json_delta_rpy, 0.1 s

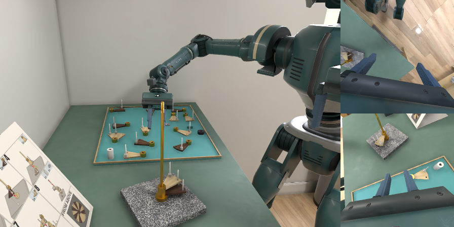R 451 -368 125, 44 51 -74, 76 -65 0, 35. L 379 174 292, 0 0 -100, 0 100 0, 110. Base. Camera 936 307 504, -59 -72 -37, -78 62 2

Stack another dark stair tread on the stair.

{"right": {"position": {"x": -14.1, "y": -16.7, "z": -4.5}, "rotation": {"roll": 0.0, "pitch": -0.1, "yaw": -2.9}}}
